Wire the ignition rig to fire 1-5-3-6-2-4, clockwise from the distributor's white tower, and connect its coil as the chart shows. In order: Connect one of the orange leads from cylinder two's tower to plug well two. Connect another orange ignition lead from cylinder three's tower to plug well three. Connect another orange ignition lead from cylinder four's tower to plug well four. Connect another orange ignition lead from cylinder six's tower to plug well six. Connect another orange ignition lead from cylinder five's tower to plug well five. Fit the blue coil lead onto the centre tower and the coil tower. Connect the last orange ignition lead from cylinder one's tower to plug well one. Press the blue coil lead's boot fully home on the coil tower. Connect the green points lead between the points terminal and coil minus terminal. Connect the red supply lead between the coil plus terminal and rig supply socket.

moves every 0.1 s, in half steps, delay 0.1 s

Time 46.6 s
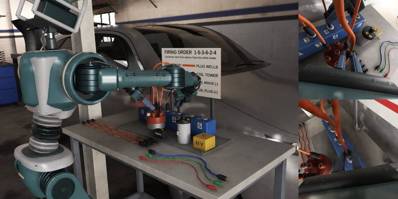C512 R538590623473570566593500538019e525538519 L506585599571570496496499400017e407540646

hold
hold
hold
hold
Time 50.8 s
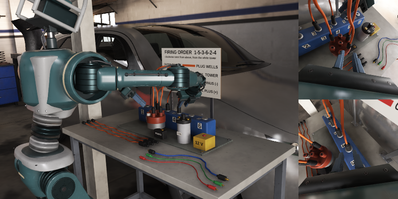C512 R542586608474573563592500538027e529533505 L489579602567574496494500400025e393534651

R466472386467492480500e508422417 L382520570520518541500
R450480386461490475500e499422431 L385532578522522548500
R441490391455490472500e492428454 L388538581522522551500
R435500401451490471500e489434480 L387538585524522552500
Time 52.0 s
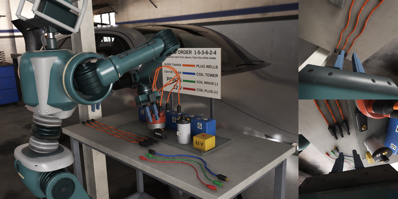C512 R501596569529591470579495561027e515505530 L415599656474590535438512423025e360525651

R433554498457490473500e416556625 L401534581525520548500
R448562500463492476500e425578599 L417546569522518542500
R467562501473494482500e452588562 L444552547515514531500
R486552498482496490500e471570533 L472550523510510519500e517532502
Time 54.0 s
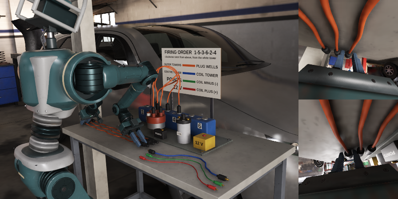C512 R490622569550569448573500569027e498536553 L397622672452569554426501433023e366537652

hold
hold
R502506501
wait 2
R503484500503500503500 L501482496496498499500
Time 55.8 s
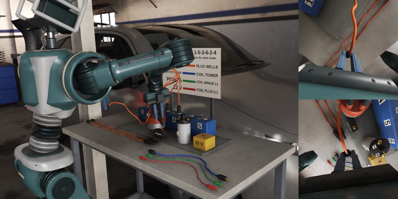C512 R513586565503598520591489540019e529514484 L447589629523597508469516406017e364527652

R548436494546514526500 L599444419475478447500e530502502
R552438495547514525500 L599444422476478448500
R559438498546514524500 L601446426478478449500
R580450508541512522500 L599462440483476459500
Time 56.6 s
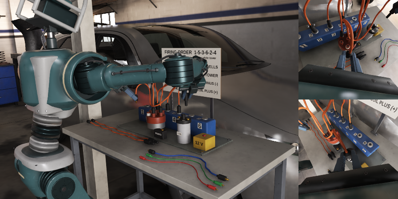C512 R548569571485572568598500522019e526524466 L488574605569572507510500400017e393534651

R588536554e523514586 L576520507500480500500
R568546556 L576520510501486498500
R547550556 L573518513501492498500
R530550555 L569518515500496500500e549502476
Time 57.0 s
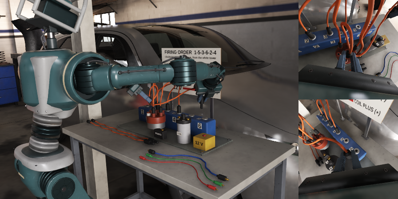C512 R563578583485572568598500522019e530528484 L505578607568572515521500402017e408537645

R521550550 L568518516
R516538537 L556514514
R509526523 L538512509
R502512510 L517504504
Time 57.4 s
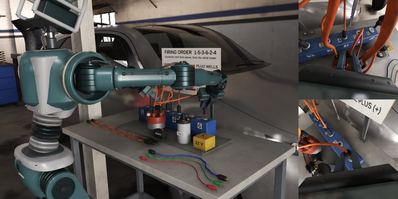C512 R567586591485572568598500522019e530533495 L516581610567573515522500402017e415537642

R500502503 L504500501
hold
hold
hold
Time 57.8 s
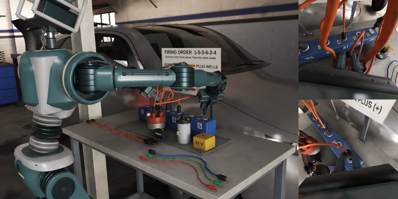C512 R567586591485572568598500521019e530534495 L517581610567572515522500402017e416537641

hold
R501502496502500501500 L501510498501500498500
R502502494503500503500 L501516498
R502506494 L501514498
R501512498 L501508498
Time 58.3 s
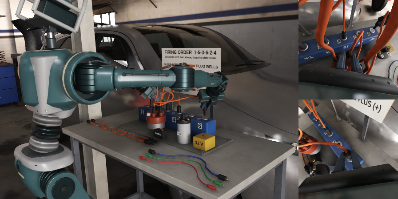C512 R567587590484571569598500522019e530534494 L517583610568572515521501402017e416539641

R500524500 L501518498
R502534501 L500528500
R503526500 L502522501
R501512498
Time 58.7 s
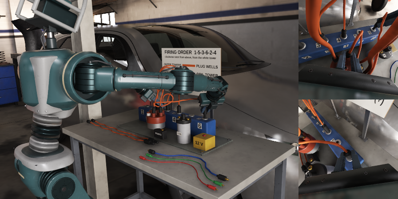C512 R567592591484571569598500522019e530537495 L517586610568571515522500402017e415541641

hold
hold
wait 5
R501516498 L501518498
R501530498 L500526500
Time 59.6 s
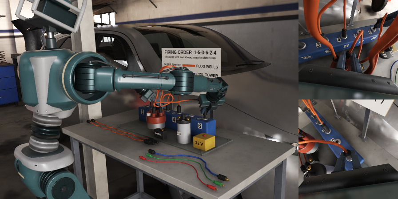C512 R567593591485570569598500521019e530538495 L517587610569571515522500402017e415541641

R502540501e498512511 L500534500
R502540501 L500536500
R502540501 L501536498
R503536500 L501534498
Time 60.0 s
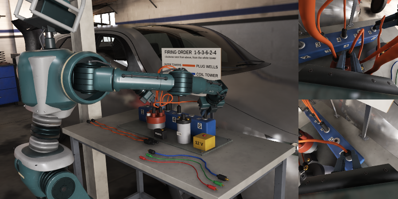C512 R567596591485570570598500521019e530540496 L517588610570570515521500402017e415543641

R501512498 L501520498
R501498498 L501500498
R501496498 L501498498
L500496500
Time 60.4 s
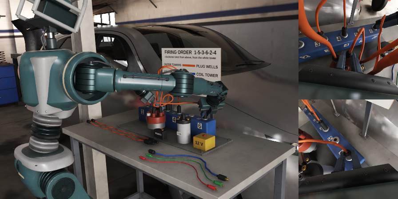C512 R567596591484571569598501522019e530539496 L517589610568572515521500402017e415542641

hold
hold
R501496498500500500510 L500496500501500498510
R501496498500500500508 L500496500501500498508
R500496500
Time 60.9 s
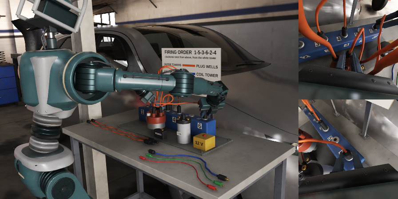C512 R567596590484571569598500522029e530539496 L517588611568571515521501402024e415542641

hold
R500492494 L493494496e497490503
R503480481 L478480492e489482509
R510468461 L454464486
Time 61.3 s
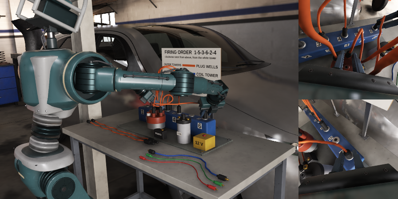C512 R567594589484571569598500522027e530538494 L515586610568571516522501402024e414540642

R514460438 L428454483499500502500
R496456428493498496497e499462431 L408464497502504510500
R462458430482494490500e497448426 L393490524508512525500
R427468447471490485500e490444438 L387514551510520538500
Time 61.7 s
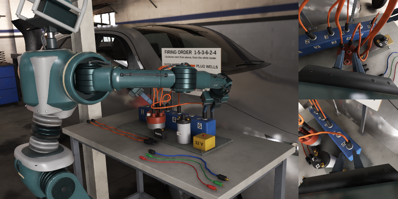C512 R565585574486575564597498523024e530530479 L496579610563576515517505402025e402534648

R405480466463490481500e490440462 L390528566513524546500
R393490477459488480500 L392534573516526548500
R391494483456486478500 L391532575516526548500
R395504486454486476500 L389534576515526550500
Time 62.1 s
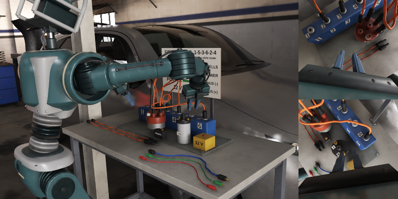C512 R543581568494592539594492533024e528518476 L472586625537592515494519402025e386528652

R403514493454488476500 L391532578515526550500e449482504
R413526499453488478500 L391532578515524550500e456484502
R421536506453486478500 L391530578515524550500e463492500
R426542510454486476500 L390530579517526551500e463496500
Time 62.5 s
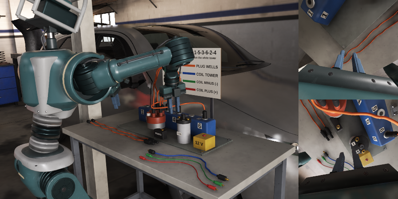C512 R524586568509599505588489545024e528509494 L449592642506597522468523408025e376526653

R431546512454486476500 L390528579516526548500e464498498
R430546514454486476500 L390526579516526548500
R432544515456488478500 L392524579516526548500
R432544515456488478500 L391526580517526551500
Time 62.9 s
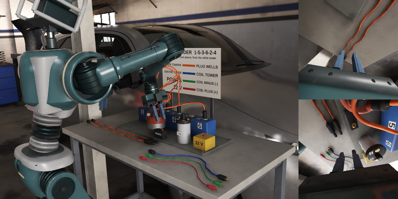C512 R509596571528592473582492557024e519510525 L425598659477591536443518419025e367526652

R434542515456486478500 L395524579516524548500
R441548513460486479500e420550611 L406530569515524544500e481506494
R457558510468490483500e426558586 L425546557514520539500
R476558506476494488500 L452552538511514528500
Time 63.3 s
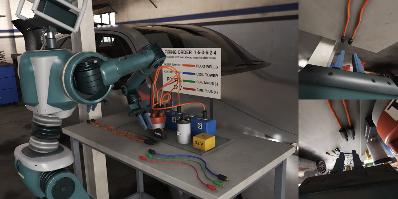C512 R497607574545575451575498566024e503521549 L406606674457575551427504432025e364528652

R492548501487496494500 L477546517507508517500
R498530499494496498500 L493532505503504508500
R500512500498498499500
hold
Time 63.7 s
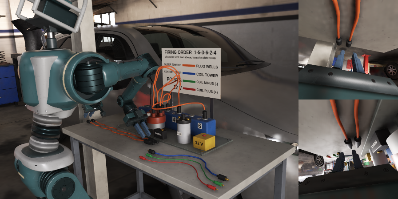C512 R496614574549569447574500568024e498528553 L403613676453570555424500435025e367532652

L500500500
hold
R502508501500498500500 L502508501
R505524504500496500500e505530497 L505524504500496500500e504506501
R506532505500494500500e504540495 L505534504500494500500e513528500
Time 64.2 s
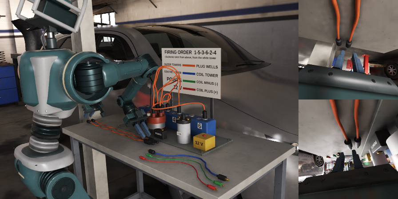C512 R496615574549569448573500569024e499531553 L403614676453570554424500435025e368533652

R505532504 L503536503e511528499
R500528500 L500530500e511520499
R500522500 L500522500
R500514500 L500512500500500500500
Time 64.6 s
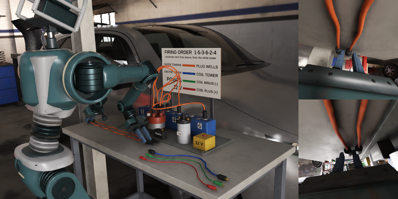C512 R496622575550569449571500570024e498536553 L403621677452570553426500433025e371538652

hold
hold
R500504500502500501476 L500504500500500500476
hold
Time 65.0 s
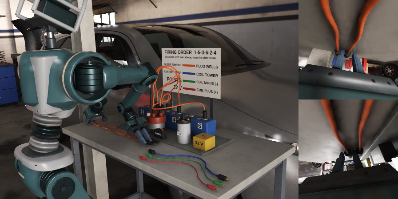C512 R497622575551569449571500570024e498536553 L403622677452569554426500433024e371538652

hold
R502504501
hold
hold
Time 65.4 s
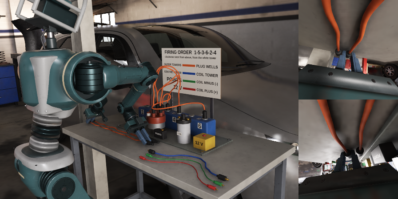C512 R496622575550569449571500570018e498536553 L404622677452569554426501433016e371538652

R502484501504502501500 L500484497496500499500
R504462501509504505500 L506462490492498493500
R514442496521508510500 L530444471487494481500
R523434491532514515500 L553440451478492470500
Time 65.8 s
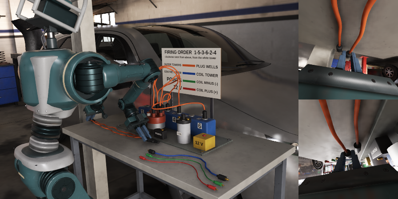C512 R498615574546575453573497568018e504529549 L406615674456575549427502431016e367534652

R532436491542518518500 L570442437472490462500
R535440490548518521500e576430391 L580448429468488457500
R536442489548518521500 L582452426470486455500e487482500
R536440489547520522500 L582450426470488455500
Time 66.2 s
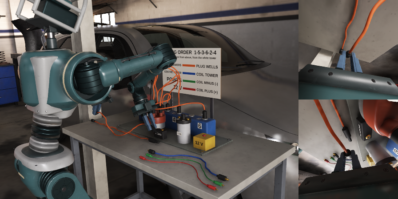C512 R505602572529593478583487554018e520515526 L423603659479594528435508424016e363530652

R538440490549520523500 L584448424467488456500
R539440491550520522500 L585448423465488454500
R539438491548520521500 L587446424468488454500e494490498
R538438490548518521500e508508365 L584446427468488454500
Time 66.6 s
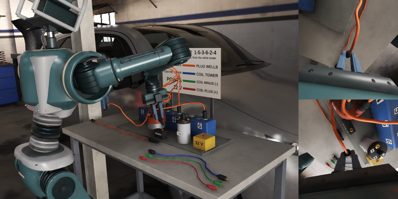C512 R513588570512599511592485535018e528512496 L441591643511599504445510417016e361528651

R539434491550518522500 L587442427468488454500
R539432491548518521500 L585440426467488456500
R542436491547518522500 L587440427467488456500
R548436496548518521500 L586442431470488455500
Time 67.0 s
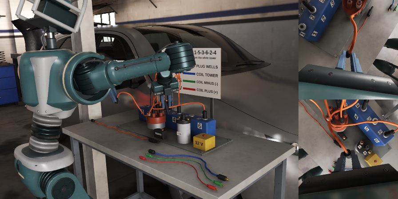C512 R521574568501589546598490517018e526517469 L460578626544588483455505411016e362528652

R564448518545518521500 L585450441473488461500
R580468545538516517500 L582460457479488469500
R584498567523510510500e516506540 L576478479489488482500e549498505
R581522580512504505500e524502573 L569494493494490492500
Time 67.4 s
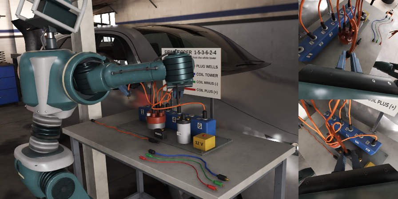C512 R537567576497573568600500505018e526521465 L478569617564573476464501407016e371529653

R567538582 L561506500498492496500
R553544580 L558516500501492498500
R535548575 L555526497
R523550568 L552534498500496500500
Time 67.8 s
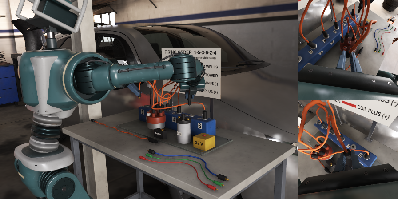C512 R550576593497572570600500504018e530525484 L491572616566572479469501405016e383531652

R513548561 L548540496
R505544555 L543542493
R500534543 L534534495
R498526530e498508536 L523524498
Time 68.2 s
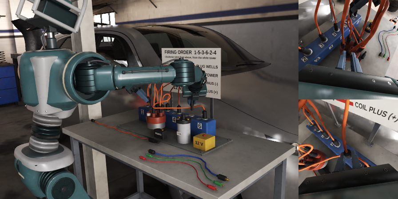C512 R553584604497572569600500504018e530531496 L500580615566572479470500405016e393535651

R494514519 L511510502e510498498
hold
L502500501
hold
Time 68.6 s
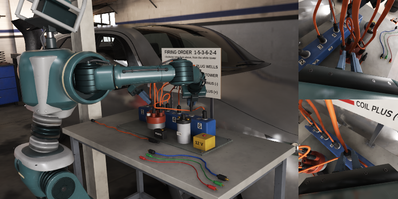C512 R552585605497572569600500504018e530530499 L502581615567572479470500405016e394535650

hold
hold
hold
hold
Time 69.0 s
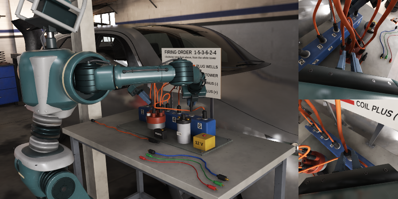C512 R552585605497572569600500504018e530530499 L502581615566572479470500405016e394535650

L503502503
hold
R499506507
hold
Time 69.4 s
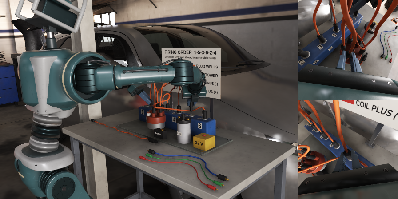C512 R553586605497572569600500504018e530530499 L502582615566572479470500405016e395535650

hold
hold
hold
hold
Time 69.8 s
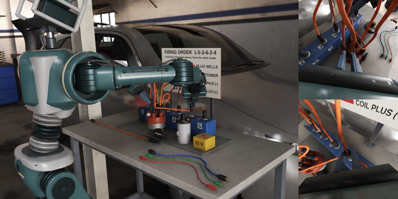C512 R553586605497572569600500504018e530530499 L502582615566572479470500405016e395535650

hold
hold
R494490500
R491474489
R490464484
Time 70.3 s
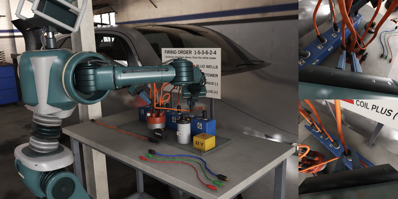C512 R552583605497572570600500504018e530528496 L502582615566572479470500405016e394535650

R487456478
R489448480
R490444487
R494444495
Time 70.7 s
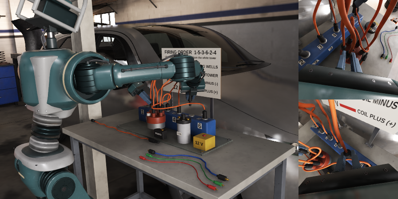C512 R550573601497572570600500504018e530523491 L502582615566572479470500405016e394535650

R494442500
R496442505e498474506
R496446510e496474510
R498458509e497476510
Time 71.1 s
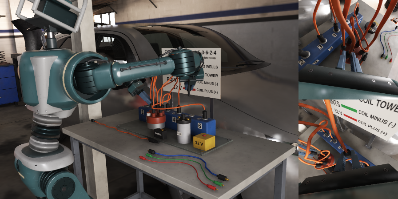C512 R549561601497572570600500504018e530518491 L502582615566572479470500405016e394535650

R498472506e498486506
R500488503 L500500500
R502496501
hold
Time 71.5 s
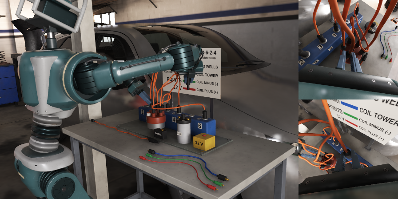C512 R549556602497572569600500504018e529516492 L502582615566572479470500405016e394535650

hold
hold
hold
L498500499
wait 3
R505516507
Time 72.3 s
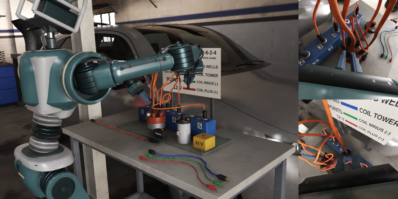C512 R549556602497572570600500504018e529516492 L502582615566572479470500405016e394535650

R508534515
R509546521
R511552520
R511556518
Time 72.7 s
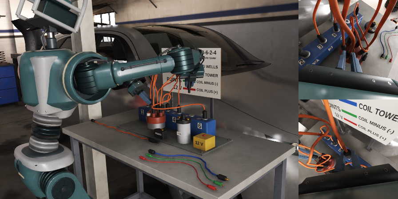C512 R551563605497572569600500504018e530521497 L502582615566572479470500405016e394535650

R510558513e500524516
R506556505e501520511
R501554498
R501552496
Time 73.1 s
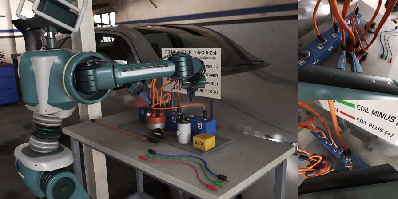C512 R552576608497572569600500504018e530527499 L502582615566572479470500405016e394535650

R500546494
R500536494
R500526497
R501514498
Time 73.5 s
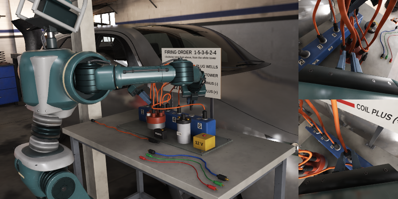C512 R552585606497572570600500504018e530531499 L502582615566572479470500405016e394535650

hold
hold
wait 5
R498506499 L499506502
R498514499502500501500 L499512502
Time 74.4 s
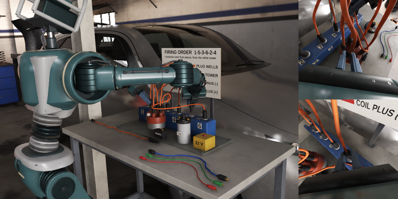C512 R552586606497572570600500504018e530532499 L502582615566572479470500405016e394535650

R500528500 L499524502
R501536498 L498532499
R500524500 L498522499
L500510500
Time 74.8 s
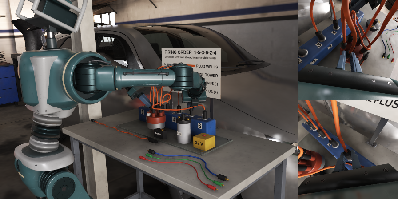C512 R552592606497571570600500504018e530535499 L501586615567572479470500405016e394538650

R498506499
hold
R498506499
R498518499 L500512500
